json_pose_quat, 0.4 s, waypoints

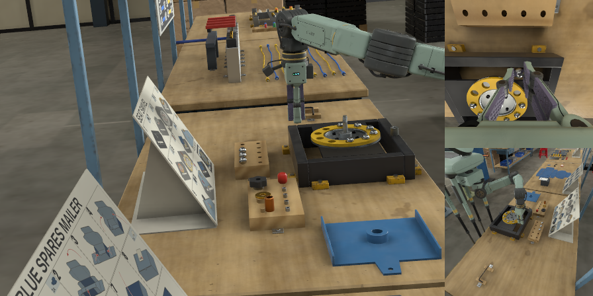R 719 -155 121, 1 0 -100, 0 -100 0, 17. Base. Camera 856 1699 614, 4 -96 -29, -100 -1 -9
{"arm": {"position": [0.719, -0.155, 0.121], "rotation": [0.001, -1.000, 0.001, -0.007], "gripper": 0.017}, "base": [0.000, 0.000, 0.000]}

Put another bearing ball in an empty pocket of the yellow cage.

{"arm": {"position": [0.649, -0.150, 0.116], "rotation": [-0.001, -1.000, 0.001, 0.002], "gripper": 0.000}}
